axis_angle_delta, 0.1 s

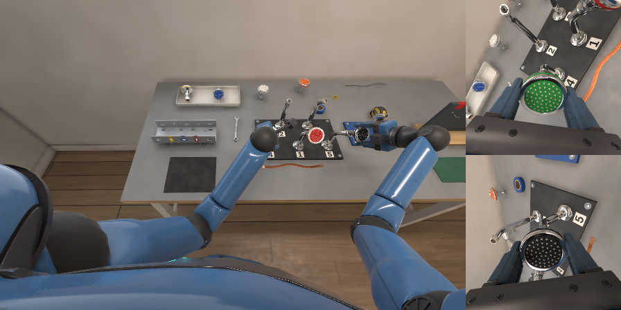R 672 -379 201, 59 38 -71, -59 -39 -71, 64. L 605 -38 200, 69 -13 -71, -67 -47 -57, 64. Base. Camera 103 12 798, 54 10 -84, 19 -98 0

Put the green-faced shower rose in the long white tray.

right position: -0.4 -0.1 0.4; rotation: -0.59 -0.38 0.72 22.0; gripper: 5.4
left position: -0.4 0.0 0.4; rotation: -0.70 0.12 0.71 22.0; gripper: 5.4
base: 0.0 0.0 0.0
